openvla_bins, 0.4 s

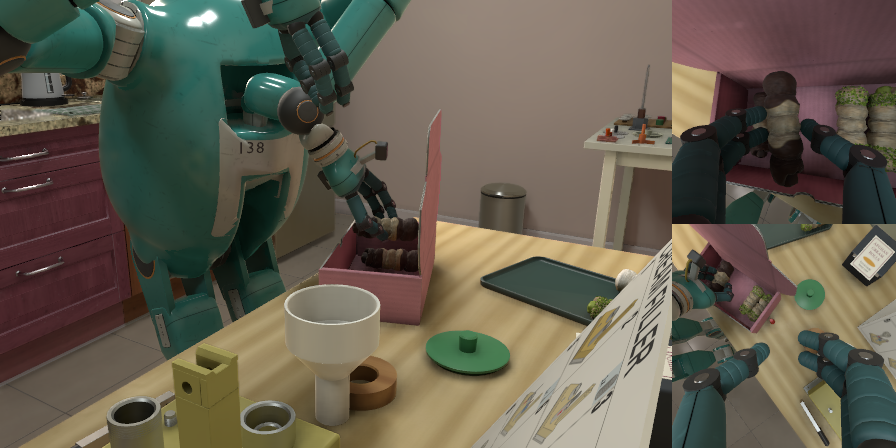R -13 -150 708, 36 83 43, 42 27 -87, 28, tips 0 -23 145, 12 22 146, -12 22 146. L 79 1 1006, 56 74 37, -21 56 -80, 31, tips 0 24 145, 12 -25 147, -12 -23 146. Base. Camera 403, 0 -95 -30

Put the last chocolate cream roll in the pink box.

128 128 128 128 128 128 56 128 128 128 128 128 128 128 128 128 133 160 138 128 129 128 33 128 128 128 128 128 128 128 128 128 128 128 128
